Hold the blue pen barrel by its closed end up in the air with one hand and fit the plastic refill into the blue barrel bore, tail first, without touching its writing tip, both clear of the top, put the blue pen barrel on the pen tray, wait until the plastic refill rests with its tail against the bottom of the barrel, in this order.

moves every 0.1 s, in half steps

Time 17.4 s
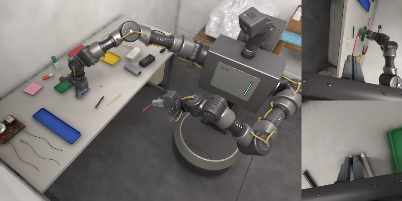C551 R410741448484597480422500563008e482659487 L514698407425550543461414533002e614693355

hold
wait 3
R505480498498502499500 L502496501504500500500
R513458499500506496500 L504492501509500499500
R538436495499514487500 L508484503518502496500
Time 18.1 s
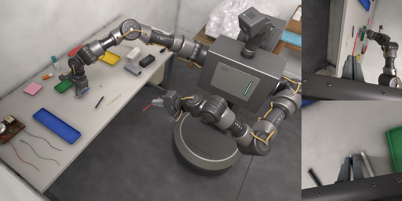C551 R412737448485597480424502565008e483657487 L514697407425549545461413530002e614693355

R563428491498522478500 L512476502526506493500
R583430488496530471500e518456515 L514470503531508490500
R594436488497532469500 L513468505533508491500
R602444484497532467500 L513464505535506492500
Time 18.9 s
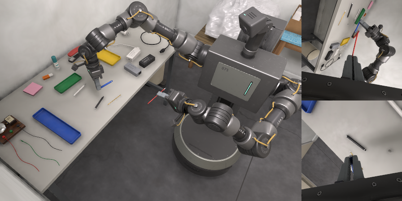C551 R446715441513596475459528587008e490642497 L519683408435533569451413496002e614694355

R605452468495532466500 L520442503536508490500
R603450463495532466500 L521438501536506490500
R600450460497532469500 L523434502536506490500
R598448455495532468500 L523432502536506490500e507492494
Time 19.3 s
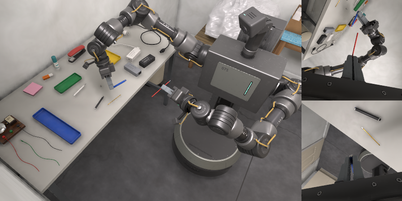C551 R462707436524592470481535592008e491641504 L523673409440522577445419480002e614694355

R595448450495530468500 L523430502535508492500
R590446446495530466500 L522428499535508492500
R588444441495530466500 L522426499535508492500
R583442437495532466500e487524506 L520426499536506490500
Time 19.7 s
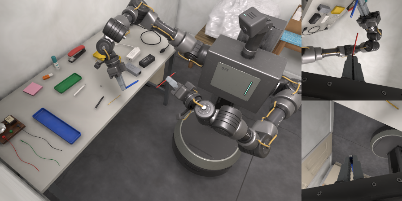C551 R479697426535585461507539592008e491643508 L527659409444507583439428466002e614693354

R580440433495532468500e486526503 L517426500536506490500
R577436435495532468500e487524500 L506436500535506492500
R574434438495530468500e490518498 L496452499532506493500
R563438451495526473500e492514499 L488478498523504496500
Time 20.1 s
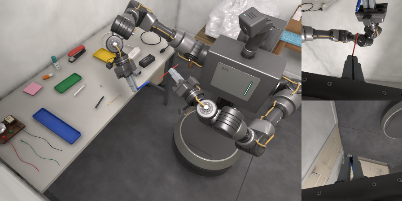C551 R495684413543575450535537586008e489647508 L528647409448490585433443452002e612693357

R550448463497520480500 L485498501
R535462479498512489500 L487508501
R523478489 L491508501500500500500
R510490497
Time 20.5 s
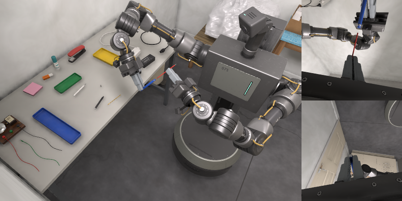C551 R501678409544572446544535583008e488647508 L526648409448488585433444451002e611694358

L498502499
hold
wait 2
L500502500
L497504501
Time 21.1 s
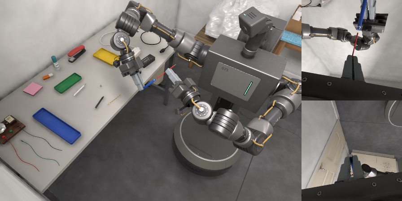C551 R501678409544572446544535583008e488647508 L526648409448488585433444451002e611694358

L494506500
L493508502
L491508501
L493510502
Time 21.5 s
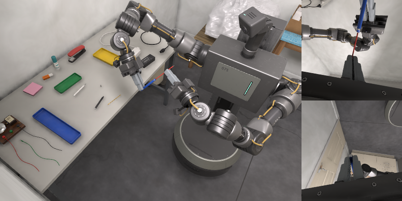C551 R501678409544572446544535583008e488647508 L524649409448488585433444451002e610694359

L492508499
L494508500
L496506500
hold
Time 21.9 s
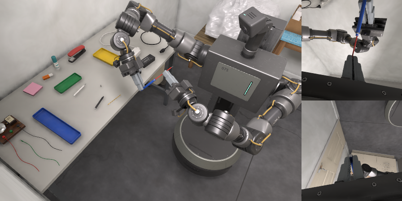C551 R501678409544572446544535583008e488647508 L523651409448488585433444451002e610695359

L500502500
hold
hold
L496504499
L492510499501500498500
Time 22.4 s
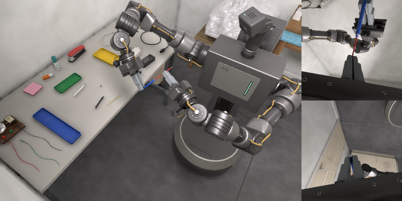C551 R501678409544572446544535583008e488647508 L523651409448488585433444451002e610695359

L485516501
L482520502
L480522501499500497500
L481522499
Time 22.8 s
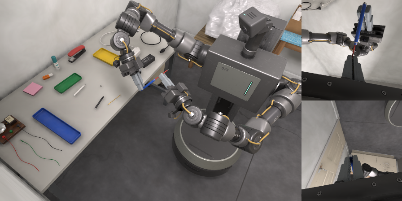C551 R501678409544572446544535583008e488647508 L519655409448489585432445451002e609695360

L485518499
L487516500
L492510499
L496506500
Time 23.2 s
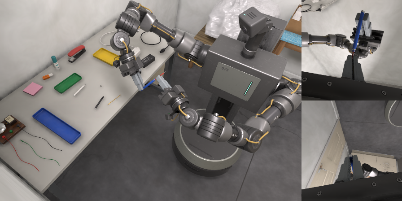C551 R501678409544572446544535583008e488647508 L517658409448489585432445451002e608694361

hold
hold
hold
L500500500500500500523
hold
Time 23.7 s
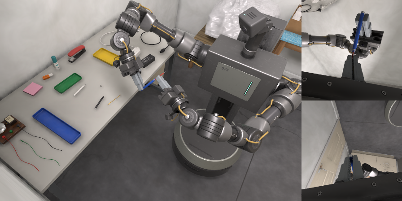C551 R501678409544572446544535583008e488647508 L517658409448490585432445451004e608695361

hold
hold
L501500498
L507502486
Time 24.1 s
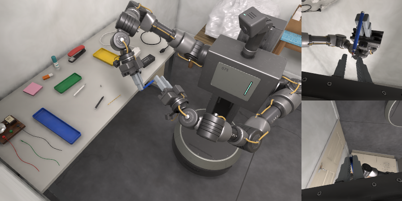C551 R501678409544572446544535583008e488647508 L517658409448490585432445451025e608694361

L517506470
L539510446
L558510430502500501505
L569510421
